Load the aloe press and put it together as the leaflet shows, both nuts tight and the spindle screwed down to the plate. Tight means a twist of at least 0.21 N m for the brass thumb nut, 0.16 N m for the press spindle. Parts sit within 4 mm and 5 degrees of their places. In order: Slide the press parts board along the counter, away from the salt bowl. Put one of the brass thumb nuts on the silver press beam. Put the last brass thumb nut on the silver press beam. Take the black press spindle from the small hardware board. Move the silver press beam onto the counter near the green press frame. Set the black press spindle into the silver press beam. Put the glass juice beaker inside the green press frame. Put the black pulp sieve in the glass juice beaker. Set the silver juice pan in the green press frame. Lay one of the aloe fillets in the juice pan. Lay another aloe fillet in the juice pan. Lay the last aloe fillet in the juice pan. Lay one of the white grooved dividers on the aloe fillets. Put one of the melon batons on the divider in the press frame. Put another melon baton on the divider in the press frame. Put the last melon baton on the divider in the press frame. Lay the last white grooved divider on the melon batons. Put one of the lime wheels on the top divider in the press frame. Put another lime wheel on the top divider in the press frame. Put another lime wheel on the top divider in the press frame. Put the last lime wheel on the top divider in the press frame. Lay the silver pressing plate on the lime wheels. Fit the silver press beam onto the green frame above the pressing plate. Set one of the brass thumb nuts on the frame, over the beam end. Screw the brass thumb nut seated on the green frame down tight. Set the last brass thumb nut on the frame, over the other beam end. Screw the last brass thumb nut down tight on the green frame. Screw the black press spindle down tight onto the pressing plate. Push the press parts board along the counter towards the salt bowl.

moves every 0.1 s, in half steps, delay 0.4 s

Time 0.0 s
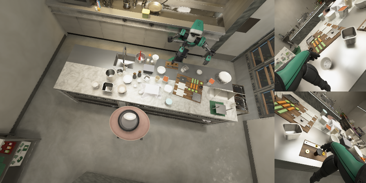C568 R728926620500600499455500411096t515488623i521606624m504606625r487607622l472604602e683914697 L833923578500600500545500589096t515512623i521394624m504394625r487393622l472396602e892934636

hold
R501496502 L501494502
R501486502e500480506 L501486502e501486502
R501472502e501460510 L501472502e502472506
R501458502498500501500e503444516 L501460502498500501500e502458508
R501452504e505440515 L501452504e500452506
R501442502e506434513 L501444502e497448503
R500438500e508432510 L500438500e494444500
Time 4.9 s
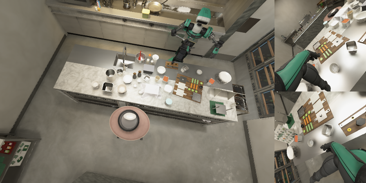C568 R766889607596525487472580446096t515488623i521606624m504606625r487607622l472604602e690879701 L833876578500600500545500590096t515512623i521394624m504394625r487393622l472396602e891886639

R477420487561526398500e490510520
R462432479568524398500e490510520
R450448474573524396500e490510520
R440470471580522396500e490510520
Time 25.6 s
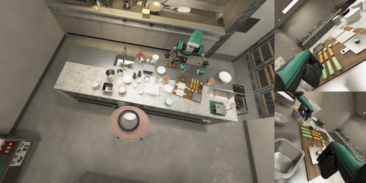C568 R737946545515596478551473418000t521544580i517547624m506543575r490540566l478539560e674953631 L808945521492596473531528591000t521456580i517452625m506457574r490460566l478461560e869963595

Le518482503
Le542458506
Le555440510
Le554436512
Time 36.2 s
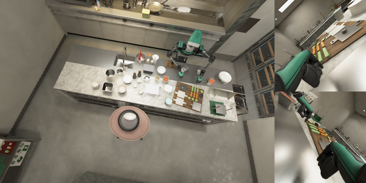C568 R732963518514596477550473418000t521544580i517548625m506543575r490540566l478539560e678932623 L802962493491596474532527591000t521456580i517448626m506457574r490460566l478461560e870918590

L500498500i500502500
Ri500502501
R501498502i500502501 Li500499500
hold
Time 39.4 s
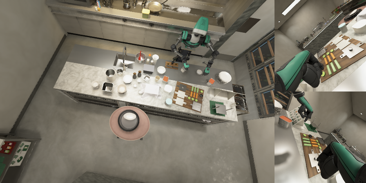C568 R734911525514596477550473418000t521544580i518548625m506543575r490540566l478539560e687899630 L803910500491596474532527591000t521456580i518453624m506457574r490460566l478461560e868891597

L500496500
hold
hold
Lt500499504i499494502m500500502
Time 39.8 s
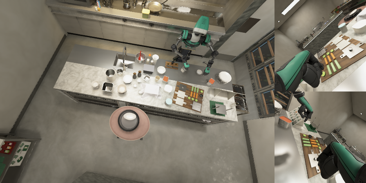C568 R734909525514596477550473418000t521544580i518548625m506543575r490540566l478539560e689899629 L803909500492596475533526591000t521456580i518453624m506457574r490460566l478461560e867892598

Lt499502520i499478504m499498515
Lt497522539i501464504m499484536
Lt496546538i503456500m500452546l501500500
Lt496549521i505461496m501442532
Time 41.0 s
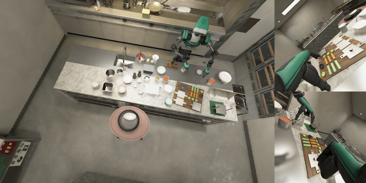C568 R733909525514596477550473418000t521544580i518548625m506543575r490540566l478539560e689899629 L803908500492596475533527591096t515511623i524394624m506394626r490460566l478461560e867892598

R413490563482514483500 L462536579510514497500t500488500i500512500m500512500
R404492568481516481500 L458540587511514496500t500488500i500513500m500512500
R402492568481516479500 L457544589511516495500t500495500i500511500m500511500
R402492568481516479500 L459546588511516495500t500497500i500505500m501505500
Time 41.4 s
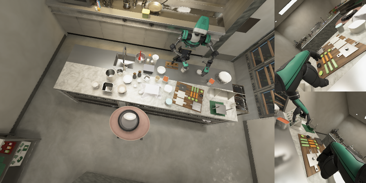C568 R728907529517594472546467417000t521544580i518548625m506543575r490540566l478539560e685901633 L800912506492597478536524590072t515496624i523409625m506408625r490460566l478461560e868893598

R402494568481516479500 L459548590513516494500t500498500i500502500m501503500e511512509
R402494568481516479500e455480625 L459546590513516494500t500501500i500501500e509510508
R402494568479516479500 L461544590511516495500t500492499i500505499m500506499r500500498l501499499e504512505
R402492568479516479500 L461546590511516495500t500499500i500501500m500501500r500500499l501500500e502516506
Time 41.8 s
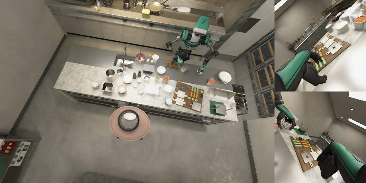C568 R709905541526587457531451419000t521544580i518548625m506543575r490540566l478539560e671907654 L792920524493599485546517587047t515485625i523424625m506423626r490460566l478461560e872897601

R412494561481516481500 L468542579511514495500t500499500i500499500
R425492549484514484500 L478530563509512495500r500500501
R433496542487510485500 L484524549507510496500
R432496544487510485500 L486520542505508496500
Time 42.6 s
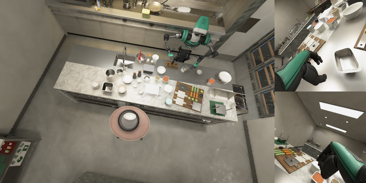C568 R675901564534565431500427431000t521544580i518548625m506543575r490540566l478539560e661902694 L779936555499600498562502578042t515481624i523425625m507425625r490460566l479461560e874902604

hold
R498500501
hold
hold
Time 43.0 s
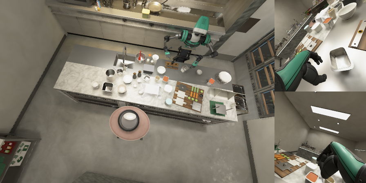C568 R662901573533556424489422438000t521544580i518548625m506543575r490540566l478539560e667916701 L778938559500600500564500577042t515481624i523425625m507425625r490460566l479461560e874903604

B500500498
B498500490
B495500477
B492500462
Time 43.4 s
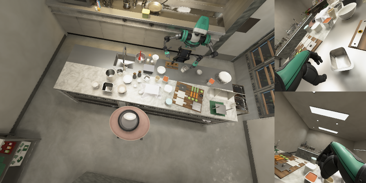C568 R662901573533555423488422439000t521544580i518548625m506543575r490540566l478539560e668918701 L778938559500600500564500577042t515481624i523425625m507425625r490460566l479461560e874903604

B490500449
B487501437
B485501428
B484501422
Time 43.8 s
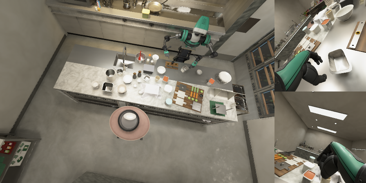C568 R658901579530555422485422439000t521544580i518548625m506543575r490540566l478539560e669918705 L773938560500600500567500574042t515481624i523425625m507425625r490460566l479461560e872903602

B484501420
B484501421
B485501425
B486500432
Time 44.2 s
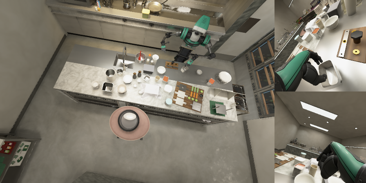C568 R645901604518555418476422442000t521544580i518548625m506543575r490540566l478539560e677918729 L756938568500600500578500563042t515481624i523425625m507425625r490460566l479461560e859903594

B488500442
B491500455
B494501469
B497500484
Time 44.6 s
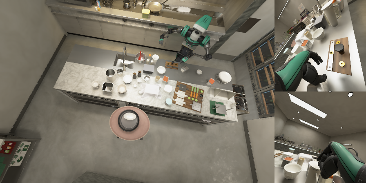C568 R633901647498555416463422450000t521544580i518548625m506543575r490540566l478539560e692918757 L733938585500600500591500542042t515481624i523425625m507425625r490460566l479461560e841903586

hold
hold
hold
hold
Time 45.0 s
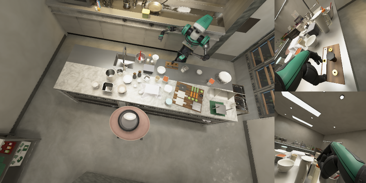C568 R632901668488555417458422454000t521544580i518548625m506543575r490540566l478539560e704918773 L723938595500600500595500532042t515481624i523425625m507425625r490460566l479461560e829903583

hold
hold
hold
L500500500
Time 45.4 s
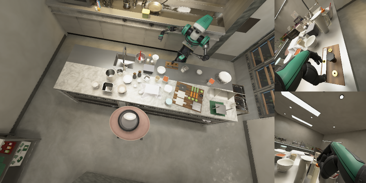C568 R631901668488555417457422454000t521544580i518548625m506543575r490540566l478539560e705918774 L722938595500600500595500531042t515481624i523425625m507425625r490460566l479461560e828903583

hold
hold
R502502501e504520490 L500502500e499512502
R500514500e510570458 L500516500e496548510
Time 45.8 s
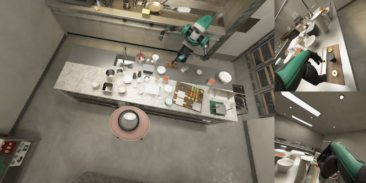C568 R631901669488555417457422454000t521544580i518548625m506543575r490540566l478539560e705918774 L723938595500600500595500531042t515481624i523425625m507425625r490460566l479461560e828903583

R498532499e513612432 L500534500e491584516
R498544499e513620424 L500544500e489602519
R498540499e509602434 L498540499e486596519
R500522500e506570444 L500522500e487576521
R502504501e504536461 Le490544518
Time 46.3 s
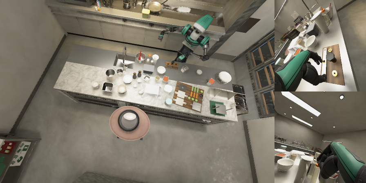C568 R631901669488555417458422454000t521544580i518548625m506543575r490540566l478539560e706923771 L723938595500600500595500531042t515481624i523425625m507425625r490460566l479461560e828907584

Re503512481
hold
hold
hold
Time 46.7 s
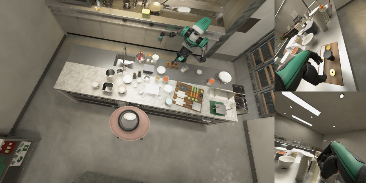C568 R631910668488555417457422454000t521544580i518548625m506543575r490540566l478539560e708944757 L723947595500600500595500531042t515481624i523425625m507425625r490460566l479461560e826925588

L498514499
L501530498
L503548500
L503558500500502500500
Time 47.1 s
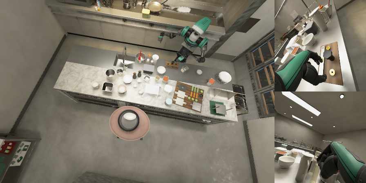C568 R632909669488555417457422454000t521544580i518548625m506543575r490540566l478539560e708945755 L723947595500600500595500531042t515481624i523425625m507425625r490460566l479461560e825928589

L502564501
L502562501
L500548500
L500534500
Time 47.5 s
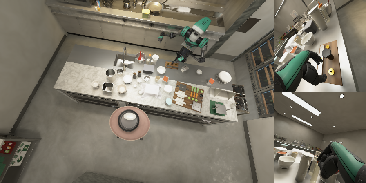C568 R631909668488555417457422454000t521544580i518548625m506543575r490540566l478539560e708945755 L723952595500600500595500531042t515481624i523425625m507425625r490460566l479461560e826929590

L500516500
hold
L500500500
hold
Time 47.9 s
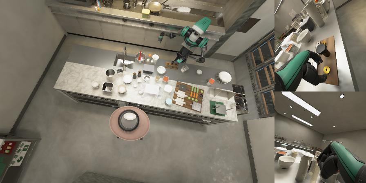C568 R631909668488555417457422454000t521544580i518548625m506543575r490540566l478539560e708945755 L723964595500600500595500531042t515481624i523425625m507425625r490460566l479461560e829933592

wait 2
L501514498
L500530497
L500538497
L500534500
L500522500
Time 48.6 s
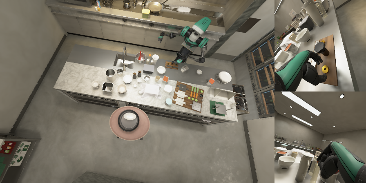C568 R631909668488555417457422454000t521544580i518548625m506543575r490540566l478539560e708945755 L723966595500600500595500531042t515481624i523425625m507425625r490460566l479461560e829934593

hold
hold
Lt500497500i500502500m500503500
Lt500495500i500504500m500505500
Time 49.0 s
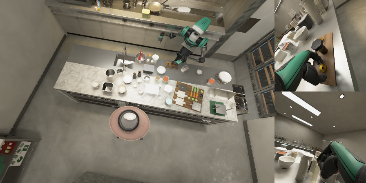C568 R631909668488555417457422454000t521544580i518548625m506543575r490540566l478539560e708945755 L723972594500600500595500531042t515481624i523425625m507425625r490460566l479461560e830935594

Li500504500
Lt500495500i500504500m500505500
Lt500495500i500504500m500505500
Lt500495500i500504500m500505500
Lt500495500i500504500m500505500
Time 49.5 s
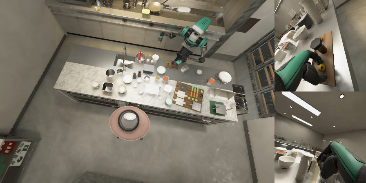C568 R631909668488555417457422454000t521544580i518548625m506543575r490540566l478539560e708945755 L723973594500600500595500531038t515481624i523427625m507428625r490460566l479461560e830936594

Lt500494500i500505500m500505500
Lt500494500i500505500m500505500
Lt500497499i500501500m500501500
L500502500t500493498i500502499m499502499r500500499
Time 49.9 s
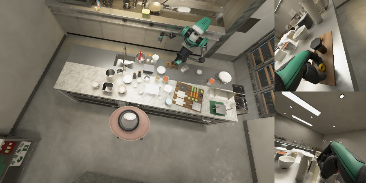C568 R631909669488555417457422454000t521544580i518548625m506543575r490540566l478539560e708945755 L723973595500600500595500531029t515477625i523432625m507434625r490460566l479461560e830936594

Lt500488497i499504499m499504498r500500497l500500498
Lt501485496i499505498m500505497
Lr500500497l501500497
Lt501487497i499506498m500506498r500500497
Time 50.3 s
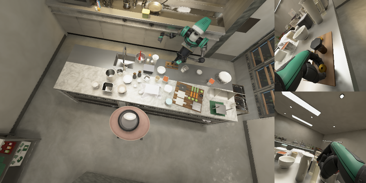C568 R631909669488555417457422454000t521544580i518548625m506543575r490540566l478539560e708945755 L723973595500600500595500531024t515475625i524435626m507438626r490460566l479461560e830936594

Lt501491498i499505499m500504499r500500497l501499497
Lr500500497
Lr500500497l500500498
L500492500m499505498r500499497l500500498
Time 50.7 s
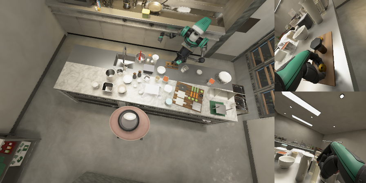C568 R631909668488555417457422454000t521544580i518548625m506543575r490540566l478539560e708945755 L723973595500600500595500531022t515473624i524434625m507438625r490460563l479461557e830936594

L500476500
L498450499
L498428499r499499499l500499499
L498412496
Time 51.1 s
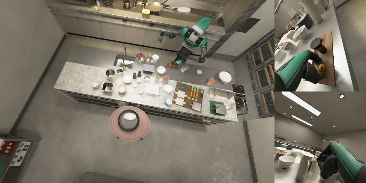C568 R631909668488555417457422454000t521544580i518548625m506543575r490540566l478539560e708945755 L723973595500600500595500531023t515473624i523434625m507437625r490460560l479460554e830936594

L497402492
L489412470500498500500t501490498i500506498m500505498r500499499l500499499
L480438440500496500500t501488497i499507498m500506498
L474480422501494498500r500499499
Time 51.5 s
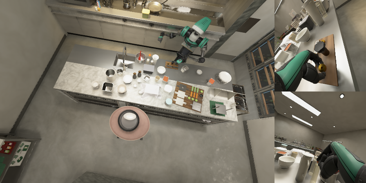C568 R631909668488555417457422454000t521544580i518548625m506543575r490540566l478539560e708945755 L723965594500600500595500531023t515473624i523434625m506438625r490459558l479460552e829933593

L475522425501494498500r500499499e483488496
L480552446
L492568472
L500568494
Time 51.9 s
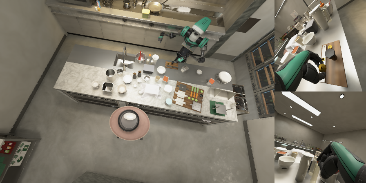C568 R631909669488555417457422454000t521544580i518548625m506543575r490540566l478539560e708945755 L721949589500600500595501532022t515473624i524435625m506438625r490458556l478459551e824928589

L502554501
L500532500t500491498i500505499m500503498
L500516500
Lm500504499
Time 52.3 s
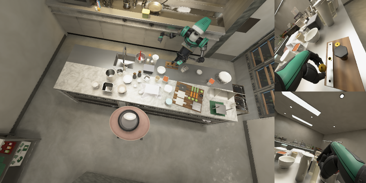C568 R631909668488555417457422454000t521544580i518548625m506543575r490540566l478539560e708945755 L717956577501600501594499534022t515473624i523435625m506438625r490457556l478459551e822927589

hold
hold
hold
L503510503
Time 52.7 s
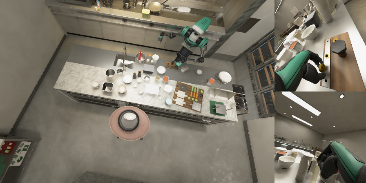C568 R631909668488555417457422454000t521544580i518548625m506543575r490540566l478539560e708945755 L717964577500600501594500534022t515473624i524434625m506438625r490457556l478459551e823930591

L503520503
L504526501
L503520500t501494499i499504499m500503499
L502512501t500498500i500501500m500501500
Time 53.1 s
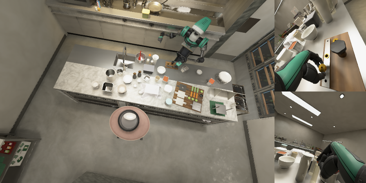C568 R631909668488555417457422454000t521544580i518548625m506543575r490540566l478539560e708945755 L717964577500600500594500534022t514473624i524434625m506438625r490457556l478459551e823930591

L500504500t500501500i500499500m500499500
Lt500501500i500499500m500499500
Lt500501500i500498500m500498500
Lt500502500i500497500m500497500
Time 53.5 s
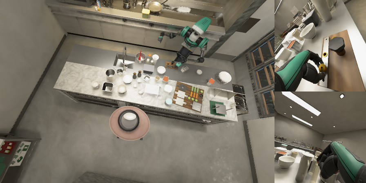C568 R631909668488555417457422454000t521544580i518548625m506543575r490540566l478539560e708945755 L717968578500600500594500534022t514473624i524434625m506438625r490457556l478459551e824932592

Lt500505500i500494500m500493500r500501501l500501501
Lm500491500r500503503l501502503
Lt501503500r500502506l501502505
Ll500500504
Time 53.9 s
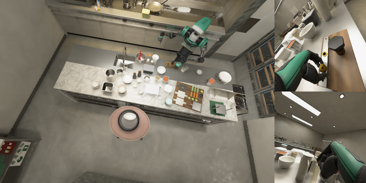C568 R631909668488555417457422454000t521544580i518548625m506543575r490540566l478539560e708945755 L717969577500600500594500534026t514475625i524433625m506437626r490457556l478459551e824932592

Lr500500503l500500503
Lr500500502
Lr500500502l500500502
Lr500500502
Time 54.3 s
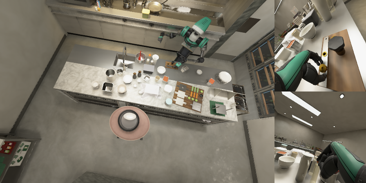C568 R631909668488555417457422454000t521544580i518548625m506543575r490540566l478539560e708945755 L717969578500600500594500534038t514480625i524427625m506428626r490460559l479461554e824932592

Lr500500502l501500502
Lr500500502l501500501
hold
Ll500500501
L500490500
L500472500
L500446500
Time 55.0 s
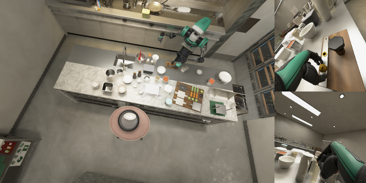C568 R631909668488555417457422454000t521544580i518548625m506543575r490540566l478539560e708945755 L717969578500600500594500534039t515480625i524427625m506427626r490460565l479460559e824932592

L499424502
L483414507500504500500t500502500i499498500m500498500
L458418522500510500500
L430442535500516500500t500501500i500498500
L410474546500522500500
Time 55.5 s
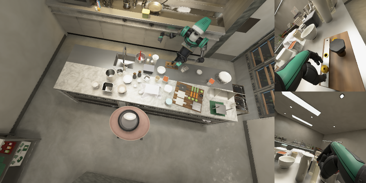C568 R631909668488555417457422454000t521544580i518548625m506543575r490540566l478539560e708945755 L717964578500600500594500534039t515480625i524427625m506427626r490460566l479461560e824930591

L402496550500524500500
L399504553499526502500
L404514550499524502500
L417530544499522502500
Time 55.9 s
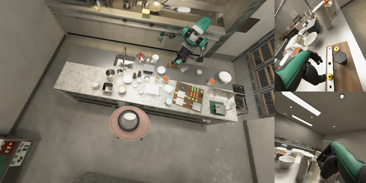C568 R632909668488555417457422454000t521544580i518548625m506543575r490540566l478539560e708945755 L710949581500600500596500529042t515482625i523425625m506425626r490460566l479461560e814925590

L439552531499516502500
L467570517
L489572506
L500558500
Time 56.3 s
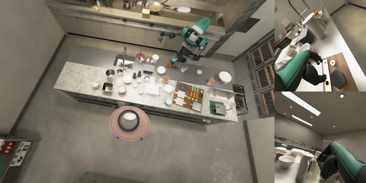C568 R631909668488555417457422454000t521544580i518548625m506543575r490540566l478539560e708945755 L690949591500600500599500512042t515482625i524424626m506425626r490460566l479461560e796922596

L501536498e507510501
L501518498
hold
hold
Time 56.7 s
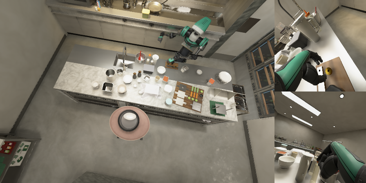C568 R631910669488555417457422454000t521544580i518548625m506543575r490540566l478539560e708945755 L682961596500600500600500505042t515482625i524424626m506425626r490460566l479461560e789924602

hold
hold
L503510500
L504522501
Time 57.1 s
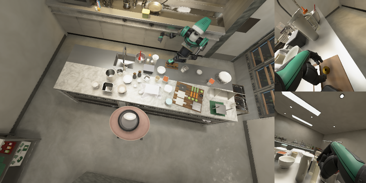C568 R631909668488555417457422454000t521544580i518548625m506543575r490540566l478539560e708945755 L682966595500600500600500505042t515482625i524424626m506425626r490460566l479461560e789925602

L504528501
L503526500
L500524500
L500522500
hold
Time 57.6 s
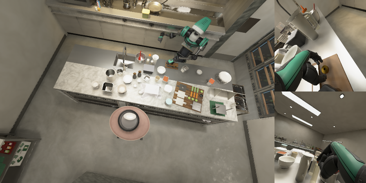C568 R631909668488555417457422454000t521544580i518548625m506543575r490540566l478539560e708945755 L682968595500600500600500505042t515482625i524424626m506425626r490460566l479461560e790926602

L502504501
hold
L500502500t500494500i500505500m500506500
hold
